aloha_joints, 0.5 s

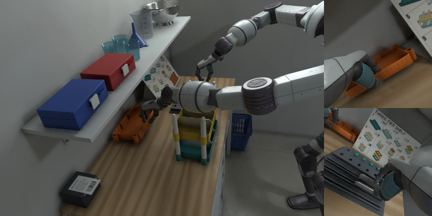R joints 64 83 -55 118 43 -60 67, 629 -490 100, 0 0 -100, 94 -35 0, 13, tips 21 41 153, 33 75 154, 9 75 154. L joints 104 0 -99 44 53 -34 48, 1001 -172 51, 19 -7 -98, -92 33 -20, 0, tips 21 -49 153, 34 -68 154, 9 -67 155. Torso joints 451. Base. Camera 870 963 883, 4 -83 -55, -99 3 -12
[1.807, 0.004, -1.728, 0.771, 0.918, -0.599, 0.830, 0.00, 0.021, -0.049, 0.153, 0.034, -0.068, 0.154, 0.009, -0.067, 0.155, 1.125, 1.454, -0.955, 2.065, 0.750, -1.051, 1.174, 0.11, 0.021, 0.041, 0.153, 0.033, 0.075, 0.154, 0.009, 0.075, 0.154, 0.451, 0.000, 0.000, 0.000]

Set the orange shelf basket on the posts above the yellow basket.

[1.840, 0.113, -1.689, 1.017, 0.554, -0.646, 1.174, 0.00, 0.023, -0.065, 0.147, 0.032, -0.060, 0.152, 0.008, -0.058, 0.151, 1.124, 1.454, -0.957, 2.064, 0.748, -1.050, 1.175, 0.11, 0.021, 0.041, 0.153, 0.033, 0.074, 0.155, 0.009, 0.075, 0.154, 0.452, 0.000, 0.000, 0.000]
